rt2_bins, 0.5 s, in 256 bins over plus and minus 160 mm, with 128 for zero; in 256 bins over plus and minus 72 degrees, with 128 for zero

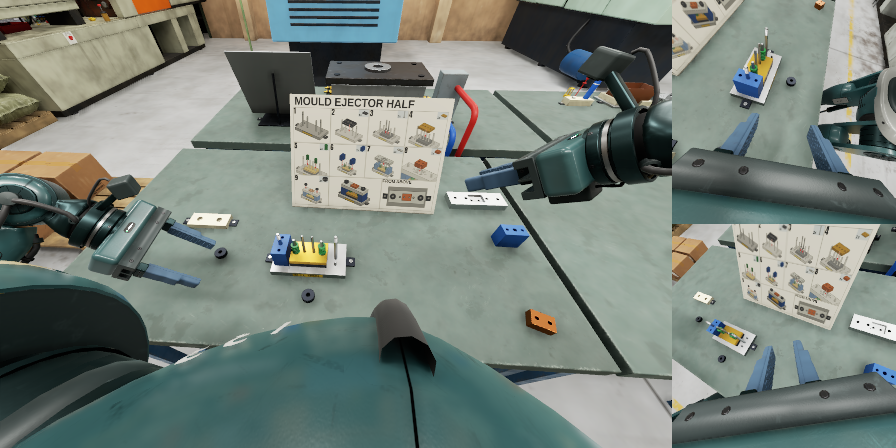R 425 -141 1127, 49 51 -71, 71 -70 -1, 27. L 261 297 999, 18 -68 -71, -97 -26 0, 68. Base. Head 13 48. Camera 106 17 1337, 65 15 -75, 22 -98 0

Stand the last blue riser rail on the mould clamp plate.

0 128 128 128 128 128 128 193 128 128 128 128 128 128 97 153 83 141 128 128
